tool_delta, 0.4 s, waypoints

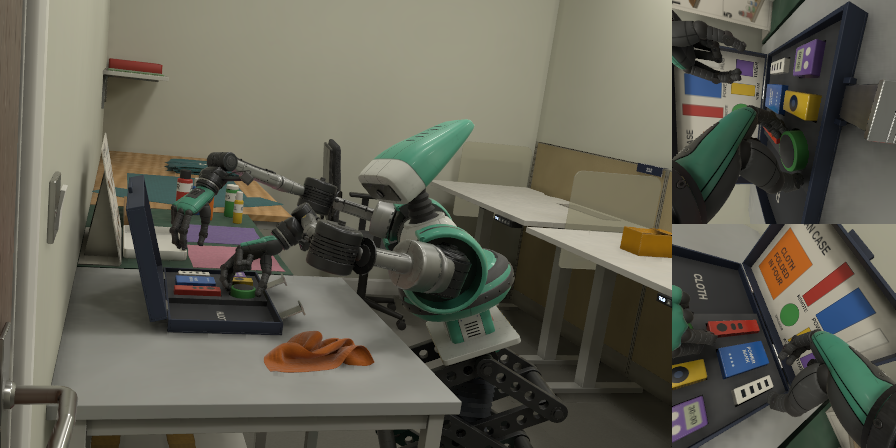R -304 434 1789, 0 100 -2, -54 -1 -84, 50, tips 15 14 124, 24 79 125, 6 79 125, -10 40 66, -22 39 60. L -160 505 1692, -17 82 -54, 96 1 -29, 62, tips 16 -7 125, 22 -82 125, 7 -84 125, -10 -43 57, -21 -40 52. Base. Camera 541, 2 19 98, 99 -12 0

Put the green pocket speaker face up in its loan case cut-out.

R498499499499500500501t500500501i500500500m500500500r501500500l501500500 L484500462498505494504t499499500i502493500m500498500r500502508l500501506 B500500500
